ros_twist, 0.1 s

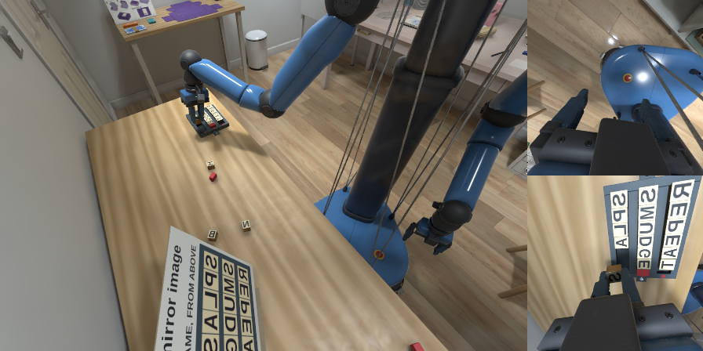R 136 -733 855, 16 -9 -98, -90 40 -19, 25. L 133 211 576, 0 0 -100, -8 -100 0, 94. Base. Camera 703 -89 1448, -54 -33 -77, -46 88 -6

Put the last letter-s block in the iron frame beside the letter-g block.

right_twist: {linear: {x: -0.040, y: -0.016, z: -0.047}, angular: {x: 0.06, y: -0.01, z: -0.17}}
right_gripper: {position: 0.015}
left_twist: {linear: {x: 0.000, y: 0.000, z: 0.000}, angular: {x: 0.00, y: 0.00, z: 0.00}}
left_gripper: {position: 0.094}
cmd_vel: {linear: {x: 0.000, y: 0.000}, angular: {z: 0.00}}
